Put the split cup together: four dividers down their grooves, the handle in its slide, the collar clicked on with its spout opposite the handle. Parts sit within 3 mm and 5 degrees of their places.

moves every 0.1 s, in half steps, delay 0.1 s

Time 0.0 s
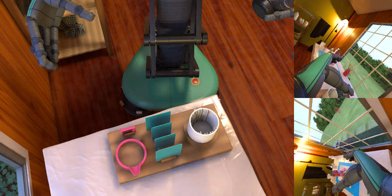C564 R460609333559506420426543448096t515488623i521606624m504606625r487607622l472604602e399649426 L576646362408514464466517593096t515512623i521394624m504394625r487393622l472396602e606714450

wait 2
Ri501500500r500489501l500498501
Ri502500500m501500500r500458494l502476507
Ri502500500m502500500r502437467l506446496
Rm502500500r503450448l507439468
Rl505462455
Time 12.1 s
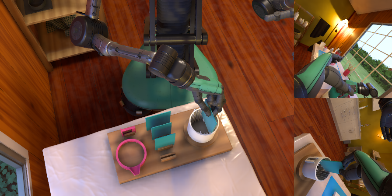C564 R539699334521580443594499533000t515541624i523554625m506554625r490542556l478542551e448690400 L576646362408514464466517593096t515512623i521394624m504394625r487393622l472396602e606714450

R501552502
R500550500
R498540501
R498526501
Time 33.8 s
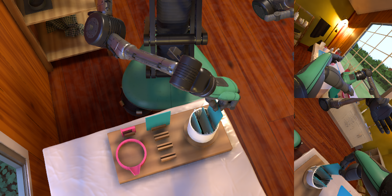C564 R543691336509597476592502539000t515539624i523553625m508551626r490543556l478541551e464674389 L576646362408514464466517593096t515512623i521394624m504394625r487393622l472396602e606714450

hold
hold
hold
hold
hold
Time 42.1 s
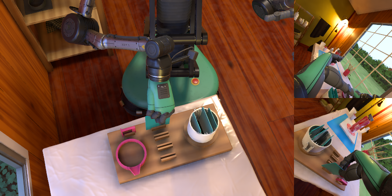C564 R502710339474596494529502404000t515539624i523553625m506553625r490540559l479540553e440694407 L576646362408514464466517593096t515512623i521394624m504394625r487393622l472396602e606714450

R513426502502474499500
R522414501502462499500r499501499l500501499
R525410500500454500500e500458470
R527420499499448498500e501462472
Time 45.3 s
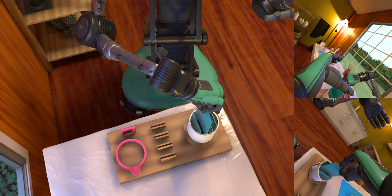C564 R535691334511597478595496530000t515540624i523553625m506553625r490543556l478542551e457677390 L576646362408514464466517593096t515512623i521394624m504394625r487393622l472396602e606714450

hold
hold
hold
R500518500
R500536500
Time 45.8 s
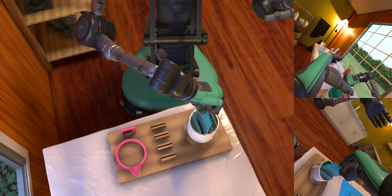C564 R535692334511597478595496530000t515540624i523553625m506553625r490543556l478542551e457677391 L576646362408514464466517593096t515512623i521394624m504394625r487393622l472396602e606714450

R500546500
R500544500
R501546502
R501542502
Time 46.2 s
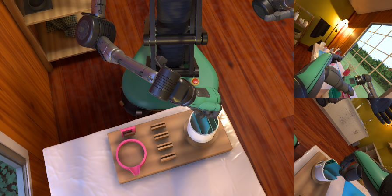C564 R535701334511597478595496530000t515540624i523553625m506553625r490543556l478542551e456681393 L576646362408514464466517593096t515512623i521394624m504394625r487393622l472396602e606714450

R501534502
R500522500
R500512500
hold
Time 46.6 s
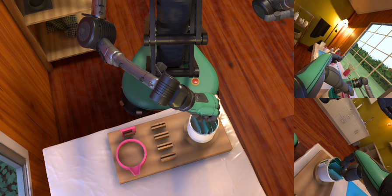C564 R535708334511597478595496530000t515540624i523553625m506553625r490543556l478542551e456684395 L576646362408514464466517593096t515512623i521394624m504394625r487393622l472396602e606714450

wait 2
Rt501507498i499496499m500497499
Rt501500500i500499500m500499500
Rt500499500i500501500m500501500
Rt500499500i500502500m500502500
Rt500499500
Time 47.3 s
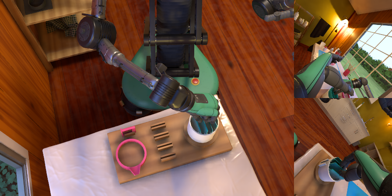C564 R535709334511597478595496530001t515538624i524554626m506554625r490543556l478542551e456685395 L576646362408514464466517593096t515512623i521394624m504394625r487393622l472396602e606714450

hold
R498486501500502500500
R496462499500504500500i500500499
R484454501496516501500i500502500m500501500r500498502l500499502
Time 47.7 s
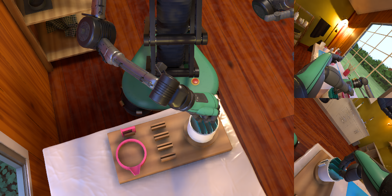C564 R534707334511597478596496529003t515537624i524555626m506555625r490543556l478542551e456684395 L576646362408514464466517593096t515512623i521394624m504394625r487393622l472396602e606714450

R465468504493534505500m500502500r500499503l500499503
R450486503492548507500i500502500r500498507l501498506
R444496503492552507500r500500505l501499504
R446500502492554507500r500500502
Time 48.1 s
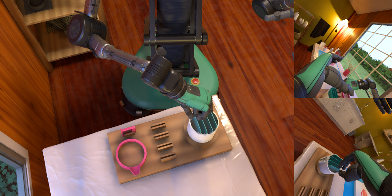C564 R526701334501596471600500503005t515537624i524557625m506557625r490541561l478540555e448685396 L576646362408514464466517593096t515512623i521394624m504394625r487393622l472396602e606714450

R448502501492554507500t500499500r500500502l500500502
R448504501492552507500e460504520
R446508502490552508500r500500502
R443514501491552510500r500500502l501500502
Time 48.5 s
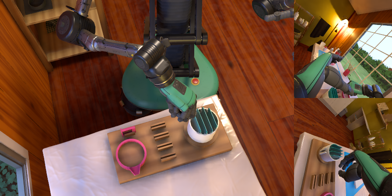C564 R514701334484593468594504465006t515536624i524557625m506557625r490541564l478540558e439687401 L576646362408514464466517593096t515512623i521394624m504394625r487393622l472396602e606714450

R443518501493554509500
R441526501492554507500r500499501
R439536500490552508500r500499501
R436542499493552509500
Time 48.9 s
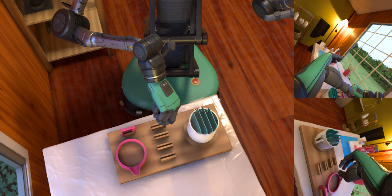C564 R501706334467590471573505432006t515536624i524557625m506557625r490541565l479539559e433689406 L576646362408514464466517593096t515512623i521394624m504394625r487393622l472396602e606714450

R434546498493554509500
R434548498493554509500
R434548498491552510500
R449538499492540507500
